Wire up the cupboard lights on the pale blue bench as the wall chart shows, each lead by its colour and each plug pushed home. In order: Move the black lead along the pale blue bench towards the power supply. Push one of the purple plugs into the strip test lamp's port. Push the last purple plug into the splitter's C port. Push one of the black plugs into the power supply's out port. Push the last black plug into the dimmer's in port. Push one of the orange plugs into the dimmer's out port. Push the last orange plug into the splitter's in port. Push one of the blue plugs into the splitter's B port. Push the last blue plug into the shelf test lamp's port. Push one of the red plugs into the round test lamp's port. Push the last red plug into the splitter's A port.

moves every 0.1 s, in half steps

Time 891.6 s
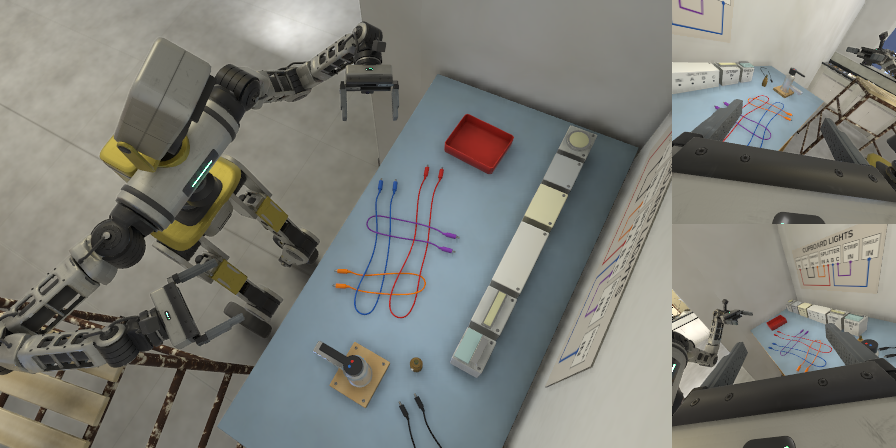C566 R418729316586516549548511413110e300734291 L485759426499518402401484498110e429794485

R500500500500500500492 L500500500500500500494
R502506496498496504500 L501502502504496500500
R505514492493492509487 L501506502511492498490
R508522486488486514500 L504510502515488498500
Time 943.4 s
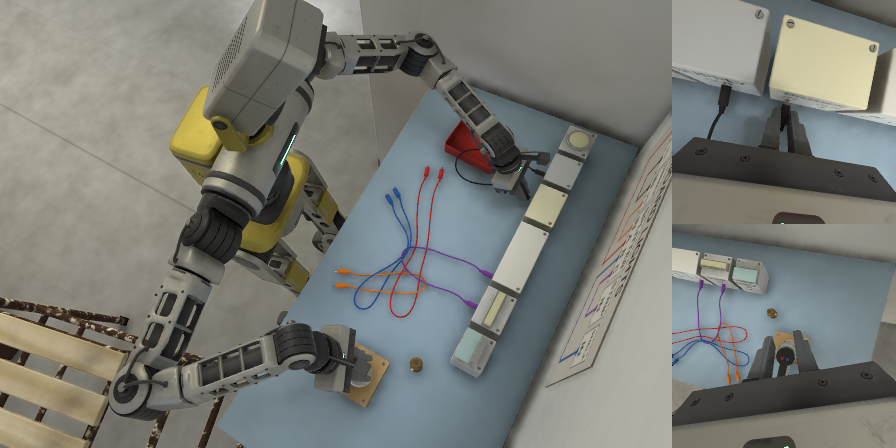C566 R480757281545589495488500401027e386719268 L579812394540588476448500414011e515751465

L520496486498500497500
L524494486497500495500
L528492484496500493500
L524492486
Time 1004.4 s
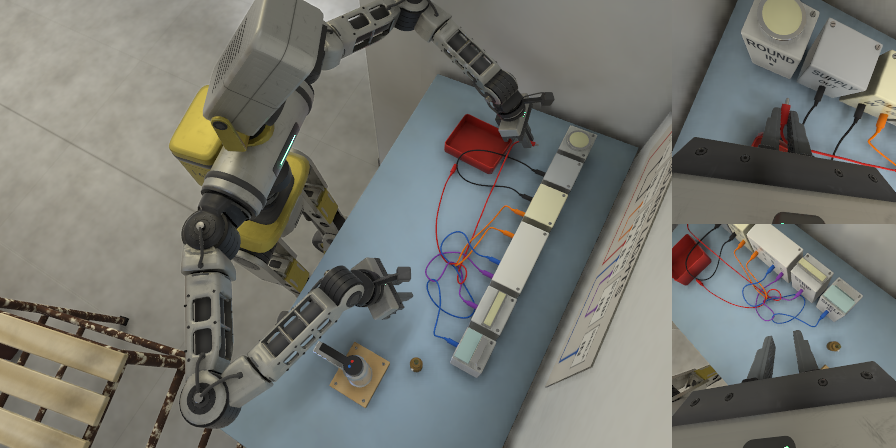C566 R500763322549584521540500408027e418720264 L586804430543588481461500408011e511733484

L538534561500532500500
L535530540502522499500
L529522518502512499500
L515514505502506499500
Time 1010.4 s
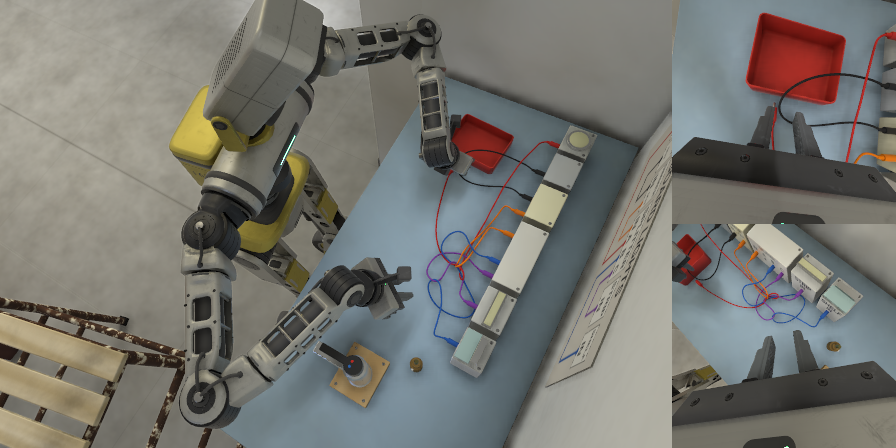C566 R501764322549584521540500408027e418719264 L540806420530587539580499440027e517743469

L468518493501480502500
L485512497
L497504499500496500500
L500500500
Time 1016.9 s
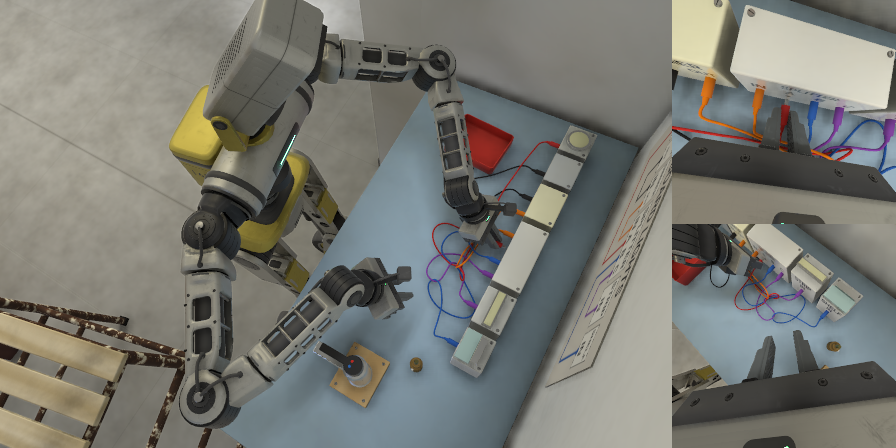C566 R501764322549584521540500408027e418719264 L558811362543587474448500414010e523741444

L503512498
L507506496
L512500493
L517496490e503492485
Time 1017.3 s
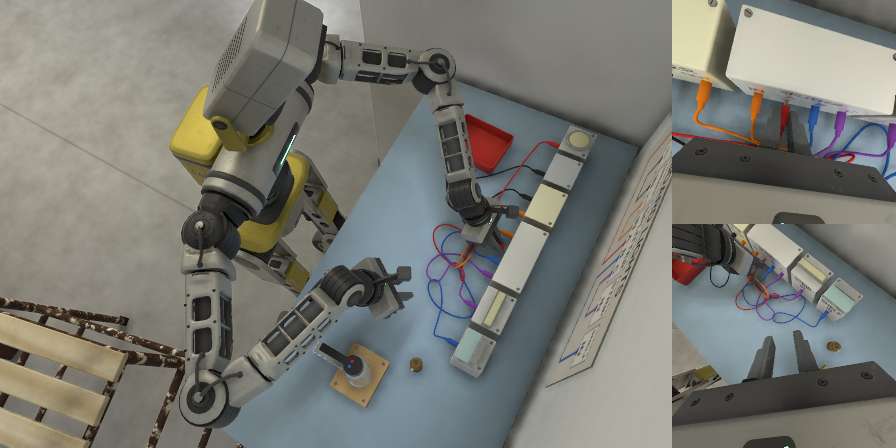C566 R500763322549584521540500408027e418719264 L560812361543587475448500414010e523742442

L521494488498500497500
L527494486497500495500
L527492486496500493500
L525490488
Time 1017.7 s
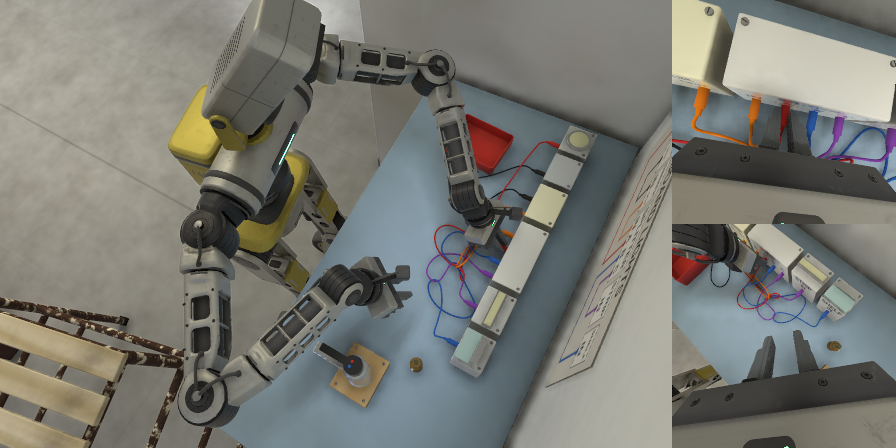C566 R500763322549584521540500408027e418719264 L561812360543587474448500414010e523741440

hold
L518492492497500495500
L511496496498500497500
L503498501499500498500
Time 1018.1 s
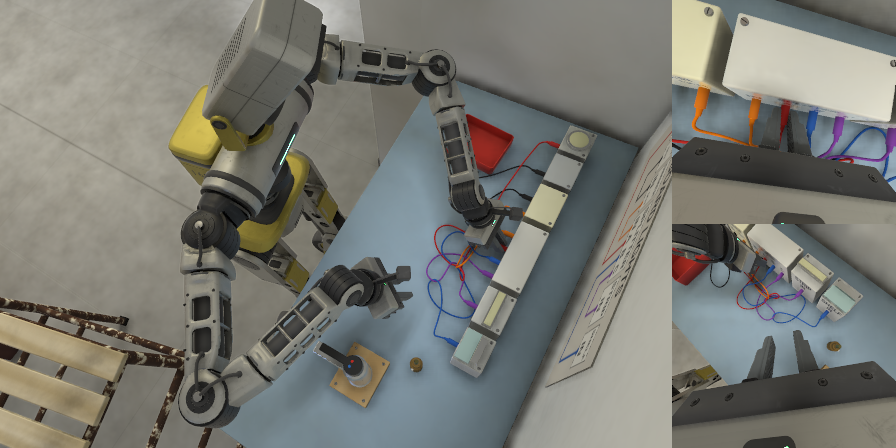C566 R500763322549584521540500408027e418719264 L561812360543587474448501415010e523741441

L498500504
L496500505500500500500
hold
hold
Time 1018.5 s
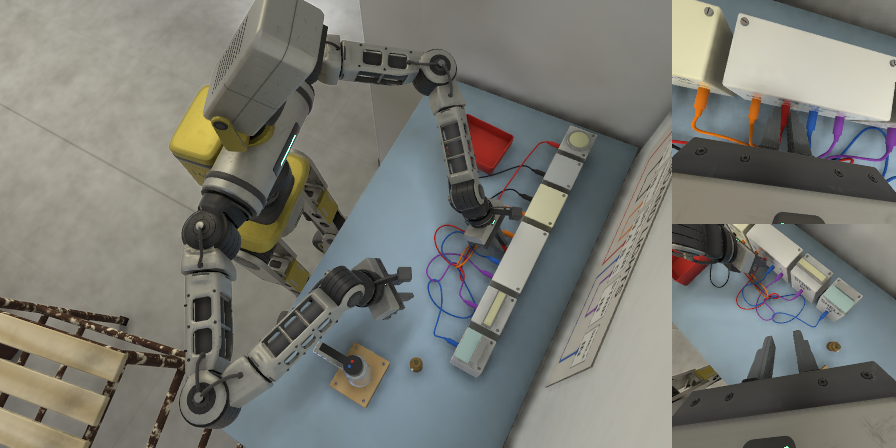C566 R501764322549584521540500408027e418719264 L561812360543586474448500415010e523741441

L498500504500498500516
hold
L497500502
hold
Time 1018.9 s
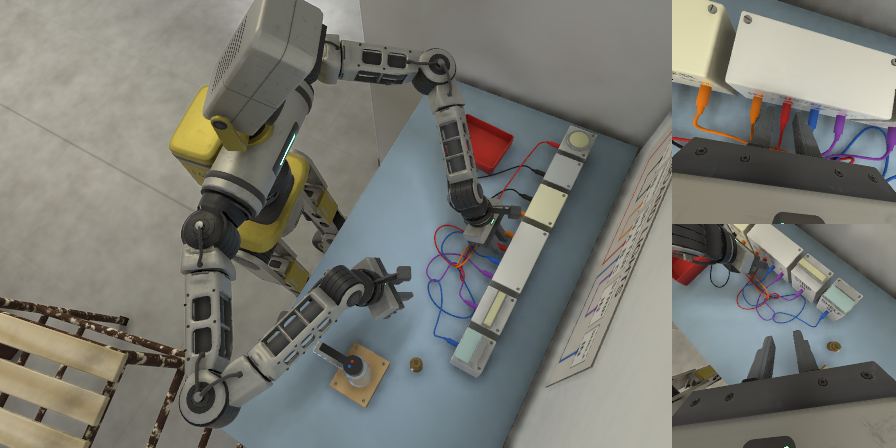C566 R501763322549584521540500408027e418719264 L561812360543586474448500414026e523741442

L498500501
L491488505
L485472514
L481450530501502502500
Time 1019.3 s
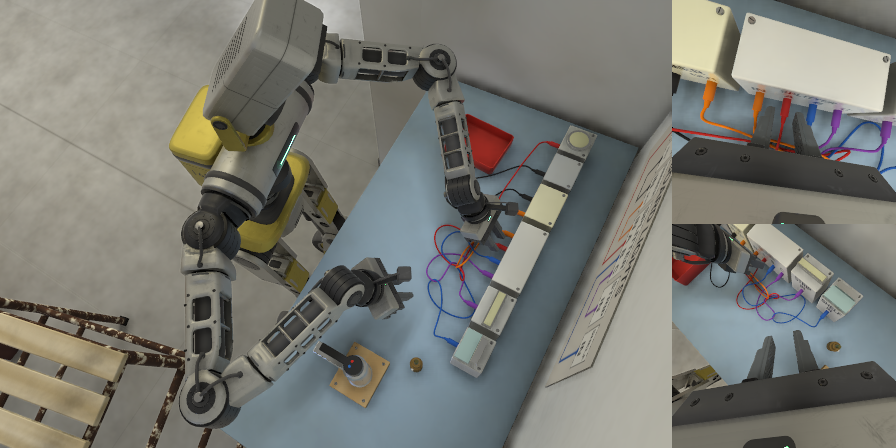C566 R501764322549584521540500408027e418719264 L558808362543586474448500414026e523740444

L480436549
L481432567501502502500e501454576
L482436580501502502500
L484436586501504502500
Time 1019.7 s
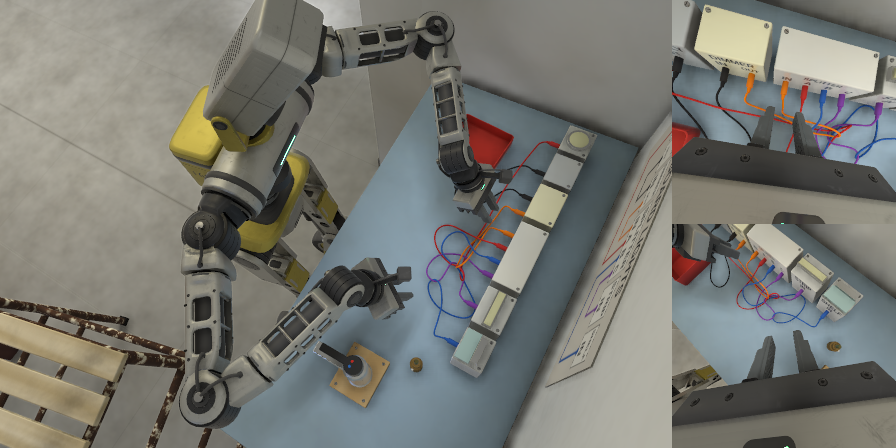C566 R501764322549584522540500408027e418719264 L554794377542587474447500415026e523732459

L484436586501504502500
L484436586501504502500
L483438585502504503500
L484438586
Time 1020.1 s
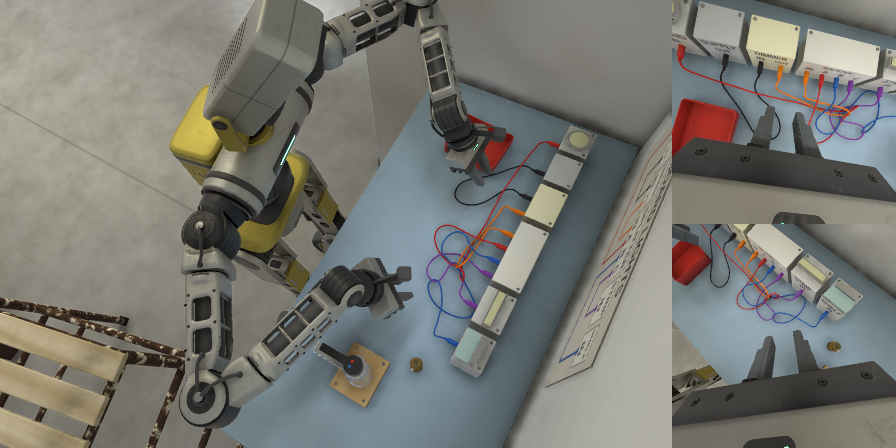C566 R501763322549584521540500408027e418719264 L551782393540588473445500417026e516724478

L484438586503504501500
L484436586503504501500
L483436585502504503500
L484436586
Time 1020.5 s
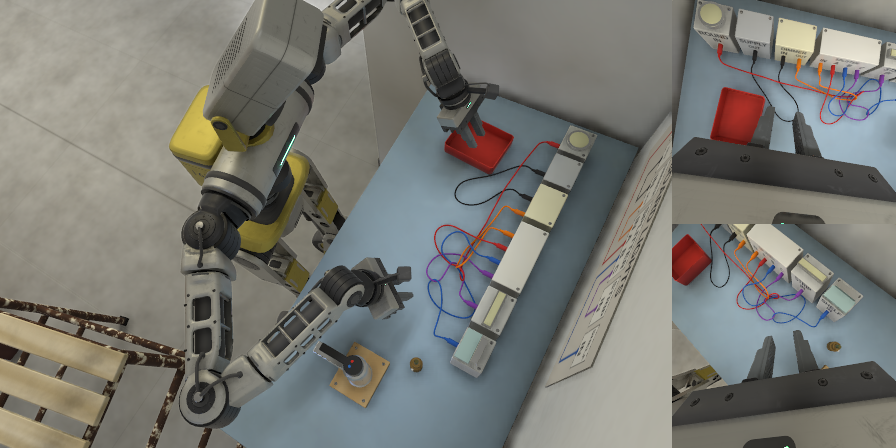C566 R501764322549584521540500408027e418719264 L547767414538588473442500418026e504720495

L484438586501502502500
L484442584501504502500
L486448578502504503500
L488474563
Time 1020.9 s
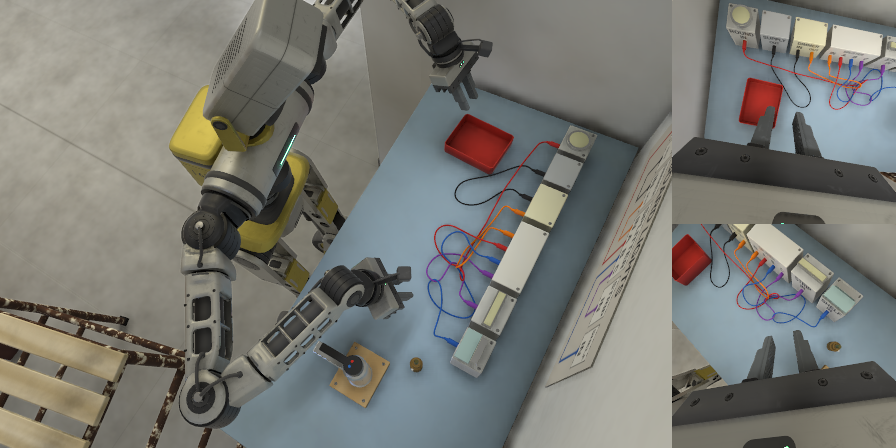C566 R501763322549584521540500408027e418719264 L543755431537589473441500420026e489718506

L492502542
L498510520
hold
hold
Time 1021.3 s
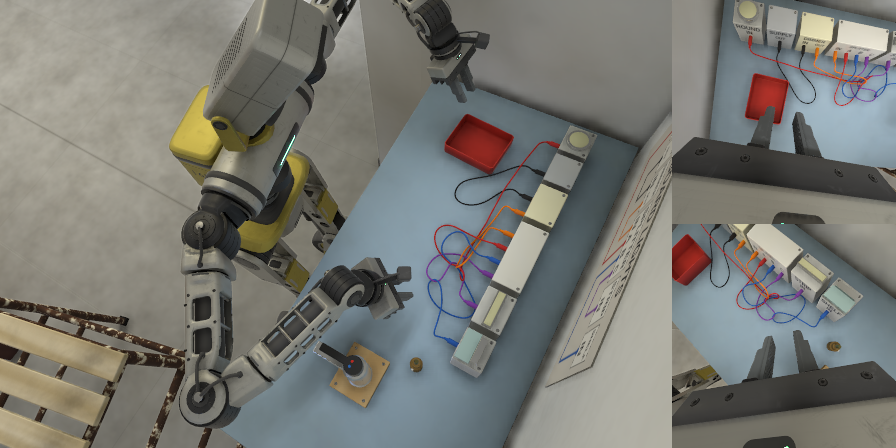C566 R501764322549584521540500408027e418719264 L543756435536589473441500420026e483719509

hold
hold
hold
hold
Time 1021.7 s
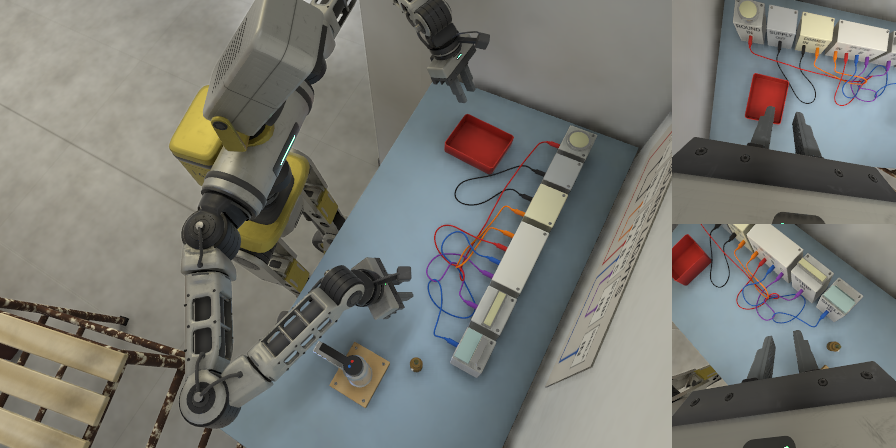C566 R501763322549584521540500408027e418719264 L543757435536589473441500420026e484719509

hold
hold
hold
hold
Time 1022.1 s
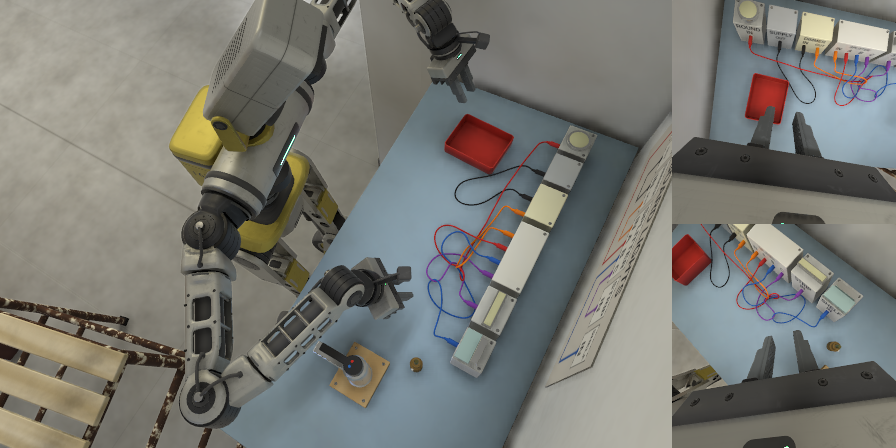C566 R501763322549584521540500408027e418719264 L543757435536589473441500419026e484719509

done
